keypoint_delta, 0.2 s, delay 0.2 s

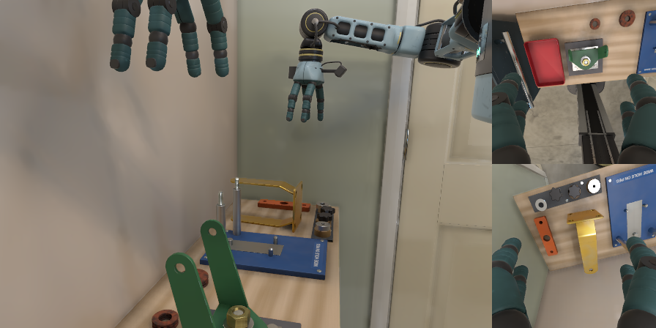R 154 62 922, -5 100 -2, -48 -4 -88, 112, tips 19 -66 131, 19 66 131, -19 66 131, -19 -66 131. L -69 -29 381, 0 100 0, 36 0 93, 112, tips 19 66 131, 19 -66 131, -19 -66 131, -19 66 131. Base. Camera 349, 0 20 98, 100 -1 0

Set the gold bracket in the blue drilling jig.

R463519478495495513530506496t500500500i500500500m500500500r500500500 L500500500 B500500500
